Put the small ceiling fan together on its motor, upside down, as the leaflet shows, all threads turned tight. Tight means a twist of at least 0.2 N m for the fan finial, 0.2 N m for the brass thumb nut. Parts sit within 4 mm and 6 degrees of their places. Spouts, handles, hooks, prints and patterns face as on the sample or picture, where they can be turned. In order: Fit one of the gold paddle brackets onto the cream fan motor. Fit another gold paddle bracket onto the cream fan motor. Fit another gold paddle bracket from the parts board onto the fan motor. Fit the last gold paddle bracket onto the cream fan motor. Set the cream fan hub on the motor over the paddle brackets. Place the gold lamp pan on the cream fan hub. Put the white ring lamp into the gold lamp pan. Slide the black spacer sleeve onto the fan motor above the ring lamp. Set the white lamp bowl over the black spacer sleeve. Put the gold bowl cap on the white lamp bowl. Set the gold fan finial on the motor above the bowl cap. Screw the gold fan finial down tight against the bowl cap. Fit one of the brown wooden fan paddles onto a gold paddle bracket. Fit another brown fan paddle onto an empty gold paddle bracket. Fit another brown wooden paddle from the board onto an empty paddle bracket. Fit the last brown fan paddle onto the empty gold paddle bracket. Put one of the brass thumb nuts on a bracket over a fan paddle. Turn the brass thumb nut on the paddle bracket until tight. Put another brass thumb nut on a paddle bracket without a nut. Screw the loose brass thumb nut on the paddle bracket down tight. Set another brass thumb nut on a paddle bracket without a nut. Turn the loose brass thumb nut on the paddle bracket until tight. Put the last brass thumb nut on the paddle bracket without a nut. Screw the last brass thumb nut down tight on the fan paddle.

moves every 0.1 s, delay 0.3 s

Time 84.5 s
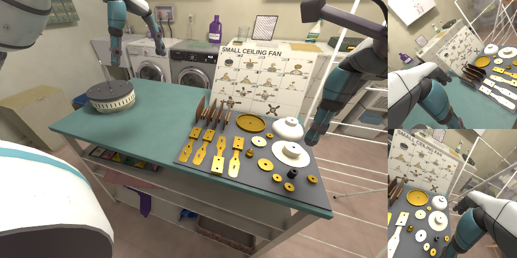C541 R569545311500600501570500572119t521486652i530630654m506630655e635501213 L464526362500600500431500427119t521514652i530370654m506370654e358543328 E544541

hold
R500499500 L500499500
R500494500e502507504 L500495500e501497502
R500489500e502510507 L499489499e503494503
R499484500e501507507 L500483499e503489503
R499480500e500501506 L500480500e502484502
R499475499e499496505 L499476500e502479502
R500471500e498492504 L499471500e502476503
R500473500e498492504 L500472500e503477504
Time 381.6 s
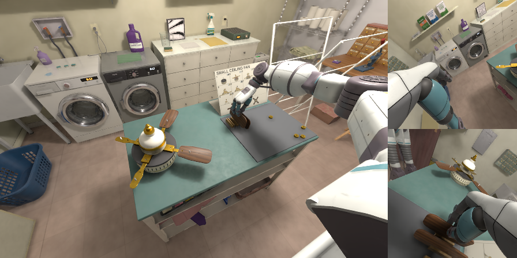C546 R572642423500600501408500460000t521548653i533568654m509568655e625558337 L352531265500600500543500410119t521514652i530370654m506370654e347547152 E475546

R499478500
R500486500
hold
hold
R500500500
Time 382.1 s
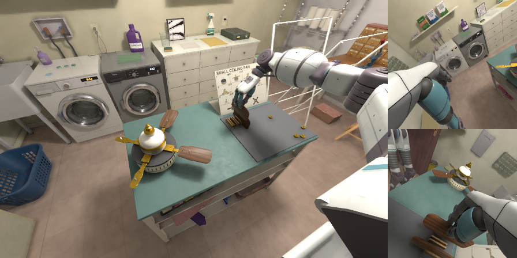C546 R572628423500600501408500460000t521548653i533568654m509567655e628553336 L352531265500600500543500410119t521514652i530370654m506370654e347547153 E475546

hold
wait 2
R498497499501501499500
R493494496502502496500
R483490487504504491500
R471489478505506486500
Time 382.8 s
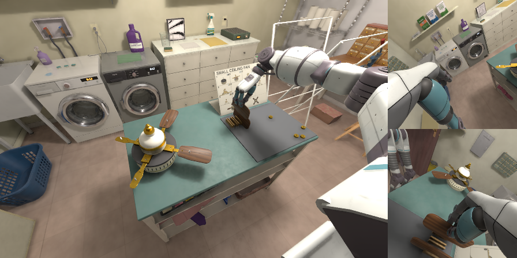C546 R572625423500600500408500460000t521548653i533568654m509567655e628552335 L352531265500600500543500410119t521514652i530370654m506370654e347547153 E475546

R457488467506507483500
R447488460506508482500e502487499
R441489456505507483500e494488506
R441489456504507484500e484491514
R441492456503507485500e477495519
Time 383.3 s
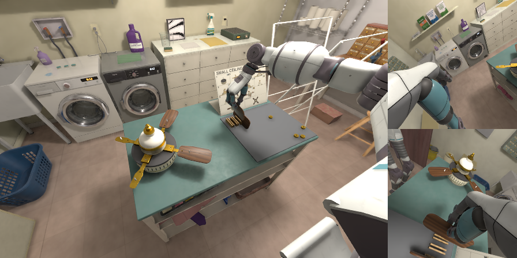C546 R559620414522597507408523469000t521548653i533568654m509567655e632549332 L352531265500600500543500410119t521514652i530370654m506370654e346547153 E475546

R442491457503506486500e470495523
R442492456502506486500e462495527
R442493455502506487500e454496529
R441492456502506487500e447495530
R441494456501506487500e440495530
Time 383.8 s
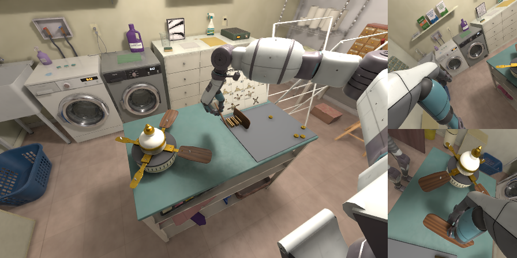C546 R531615392549587510415550482000t521548653i533568654m509567655e624544339 L352531265500600500543500410119t521514652i530370654m506370654e347547153 E475546

R441496456501506487500e433496529
R442496457501505487500e428496526
R442497456500505487500e424496522
R442497456500506487500e419498517
R442498456500506487500e416499512
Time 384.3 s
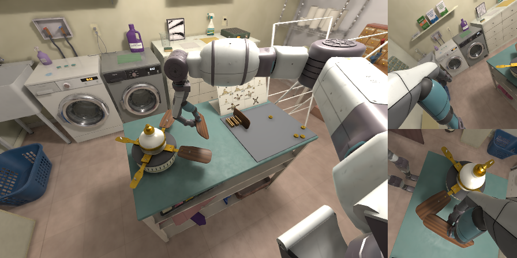C546 R505612372566574507426567492000t521548653i533568654m509567655e596542354 L352531265500600500543500410119t521514652i530370654m506370654e347547153 E475546

R442500456500506486500e413491506
R442503456500506486500e410486499
R442502457500506486500e411491492
R443506457499506485500e413505486
R444511456498506485500e415516480
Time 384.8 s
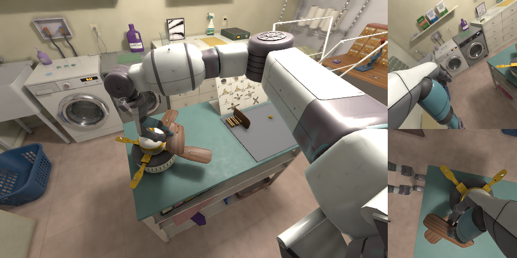C546 R473610346584554499446584499000t521548653i533568654m509567655e555540362 L352531265500600500543500410119t521514652i530370654m506370654e347546152 E475546

R444515458498507484500e416521473
R446520460498507483500e418524466
R454529465498507482500
R464535472498506484500e440534463
R477542482498505487500e456533468
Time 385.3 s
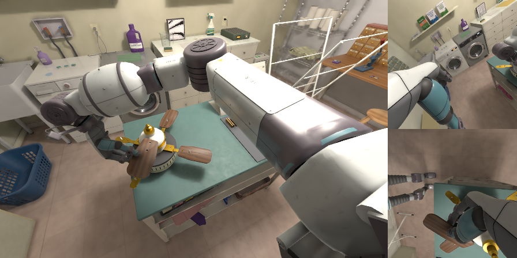C546 R444614325595529487471596501000t521548653i533568654m509567655e511542354 L352531265500600500543500410119t521514652i530370654m506370654e347547153 E475546

R488544490498504491500e468529473
R496539496499502495500e483526482
R499529499e493521490
R500521500500500501500e499517496
R500515500
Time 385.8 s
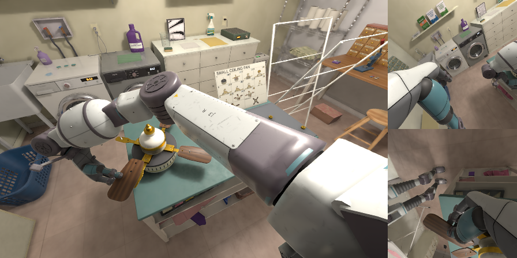C546 R430632314597504477495600499000t521548653i533568654m509567655e482559337 L352531265500600500543500410119t521514652i530370654m506370654e347547153 E475546

hold
hold
R501500500
hold
hold
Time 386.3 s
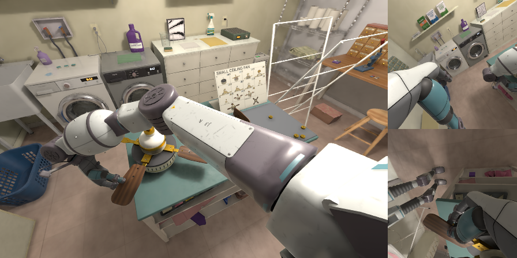C546 R430640313597504477495600499000t521548653i533568654m509567655e480566334 L352531265500600500543500410119t521514652i530370654m506370654e347547153 E475546

R500501500
R501503499500500499500
R502504498500499499500
R502505499t501516494i499493498
R500505500
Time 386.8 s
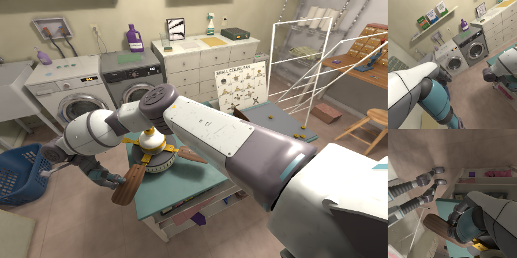C546 R430640314597505477495600499000t521548653i533568654m509567655e481566334 L352531265500600500543500410119t521514652i530370654m506370654e347547153 E475546

R500506500
R500506500
R500506500
R500506500
R500506500
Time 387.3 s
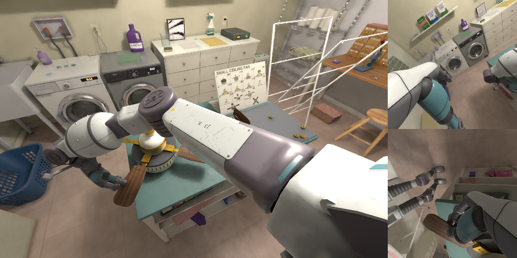C546 R431643313597504478496600499000t521548653i534568655m509567655e480568333 L352531265500600500543500410119t521514652i530370654m506370654e347547153 E475546

R500506500e501508498
R500505500e501508498
R501504500e501506499
hold
hold
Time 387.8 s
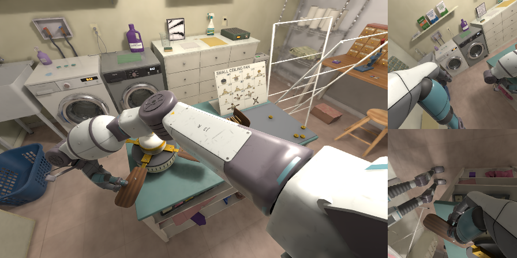C546 R431646313597504478496600499000t521548653i534568655m509567655e480570332 L352531265500600500543500410119t521514652i530370654m506370654e347547153 E475546

R500500500
hold
Rt500513496i499494498m499494497
Rt500504499i500498499m500498499
Rt500499500i500501500m500501500
hold
Ri500501500m500501500
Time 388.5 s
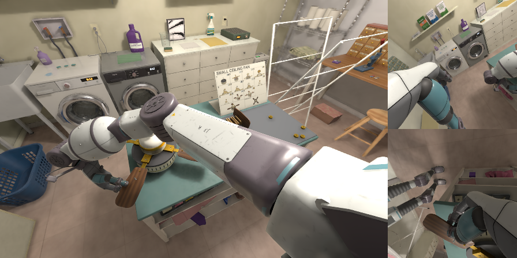C546 R431647313597504478496600499000t521547653i534568655m509567655e480572332 L352531265500600500543500410119t521514652i530370654m506370654e347547153 E475546

Rt500500499i500501500m500501500
Rt500497500i500503500m500503500
Rt500494500i500506500m500507500
Rt500493500
Rt500497500
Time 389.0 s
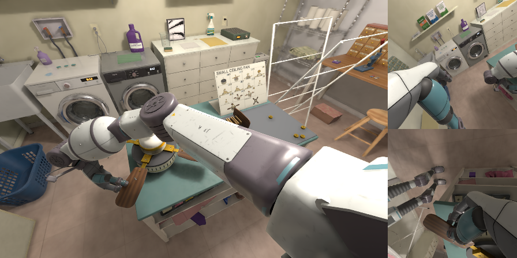C546 R431647313597504478496600499004t521545653i534570655m510569655e480572332 L352531265500600500543500410119t521514652i530370654m506370654e347547153 E475546

hold
hold
R499500500t500501500
R493500501
R486500503e485498489
R478500505e476496480
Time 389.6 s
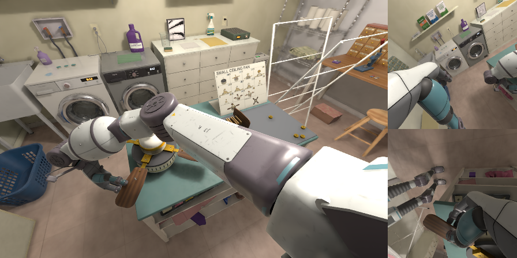C546 R431647313597504478496600499016t521540653i534576655m510576655e480572332 L352531265500600500543500410119t521514652i530370654m506370654e347547153 E475546

R474499506e471495474
R477496504e474493476
R484493502e483491486
R492483500500499503500e499487504
R500475499500499506500e515485521
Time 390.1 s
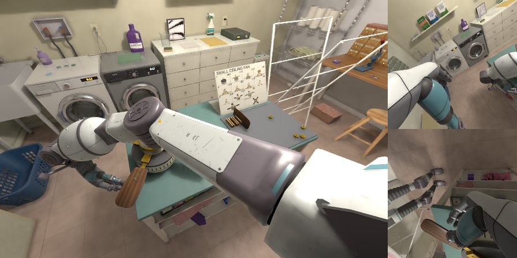C546 R422647316597503478496600499015t521540653i534576655m510576655e472571324 L352531265500600500543500410119t521514652i530370654m506370654e347547153 E475546

R514470500500498511500e538484540
R528473502499497514500e556490551
R543476508499497516500e569487556
R552480514499498516500e572468554
R561484519498498516500e575451548
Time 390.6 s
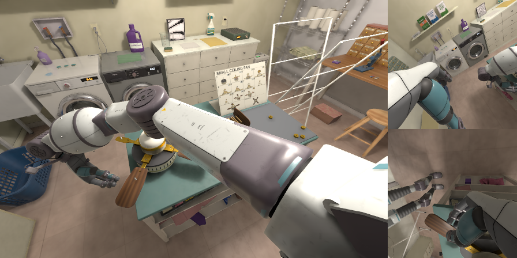C546 R422637315597514481486599498015t521540653i534576655m510576655e475565329 L352531265500600500543500410119t521514652i530370654m506370654e347547153 E475546

R565487523497498515500e581456541
R569491526497499515500e590474534
R569495529497499514500e594487527
R569496532497498513500e595491519
R567497534497498513500e594494510
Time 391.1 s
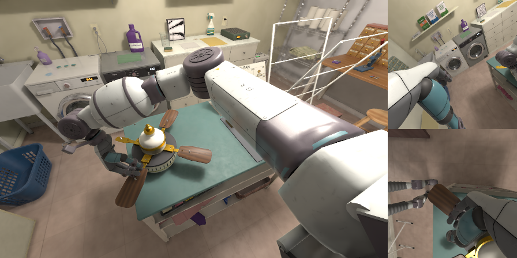C546 R449629324590540486459591495015t521540653i534576655m510576655e511548354 L352531265500600501543500410119t521514652i530370654m506370654e347547153 E475546

R566499534496498512500e593496502
R565499535496498512500e590497495
R565501535496498511500e588504489
R564501536497498511500e585509482
R563501539497498511500e579507477
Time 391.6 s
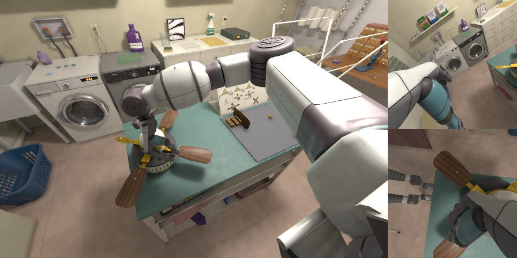C546 R483628340579560486439578488015t521540653i534576655m510576655e558543362 L352531265500600501543500410119t521514652i530370654m506370654e347547153 E475546

R563502540496498511500e572502474
R562504540495497511500e564502473
R561503541496497511500e556502472
R560503543496498511500e548501472
R560505544496498511500e540502474
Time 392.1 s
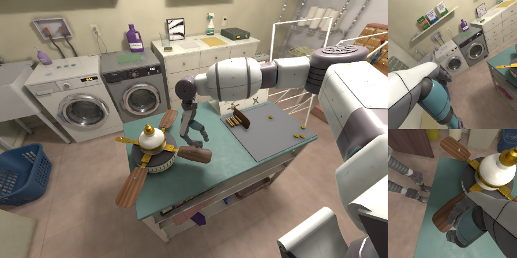C546 R515630358565574485424563481015t521540653i534576655m510576655e600545352 L352531265500600500543500410119t521514652i530370654m506370654e347547153 E475546

R559506545495497511500e530503479
R558506546495497511500e522504484
R557506547495497511500e514505489
R555506549494497512500e505506496
R553507550494497512500e495508504
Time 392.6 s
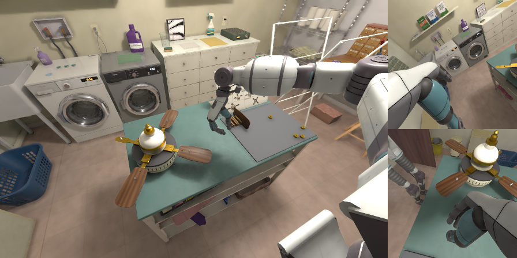C546 R545633380550585481414544473015t521540653i534576655m510576655e624546339 L352531265500600500543500410119t521514652i530370654m506370654e346547153 E475546

R550509552493497512500e483512512
R543508549493497511500e473514518
R532508542494497510500e466515521
R523507536494497509500e460517523
R517506531495497508500e453518525
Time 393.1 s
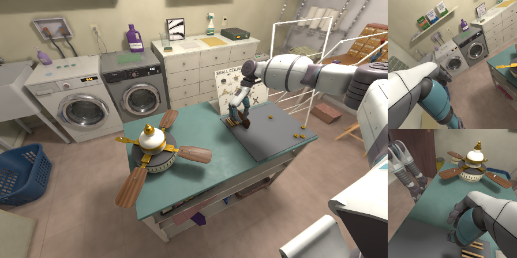C546 R572636405531591472408521466015t521540653i534576655m510576655e625550338 L352531265500600500543500410119t521514652i530370654m506370654e347547153 E475546

R510508526495497506500e447520524
R504507521496497504500e444518522
R500512512498498502500e457516515
R498511505
R499506500
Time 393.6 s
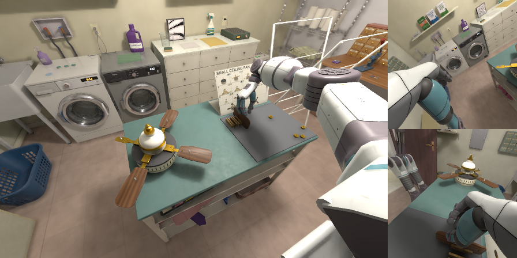C546 R582639421516592464408501462015t521540653i534576655m510576655e605559349 L352531265500600500543500410119t521514652i530370654m506370654e347547153 E475546

hold
hold
R499500501
hold
hold
